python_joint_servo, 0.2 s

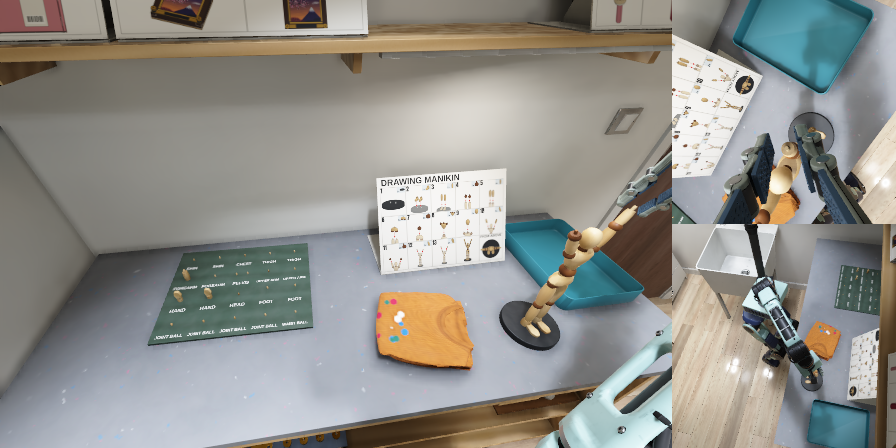R joints 62 37 27 53 -1 81 -7, 503 -421 1170, 31 7 -95, -52 -82 -23, 26. Torso joints 345. Base. Head 3 39. Camera 6 139 1493, 78 4 -63, 5 -100 0
arm.servo_j([1.083, 0.653, 0.477, 0.928, -0.024, 1.421, -0.125])
arm.gripper.move(0.026)
torso.move(0.345)
base.move(0.000, 0.000, 0.000)
head.move(0.050, 0.680)

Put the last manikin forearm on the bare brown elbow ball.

arm.servo_j([1.051, 0.685, 0.483, 0.764, -0.024, 1.535, -0.151])
head.move(0.052, 0.680)
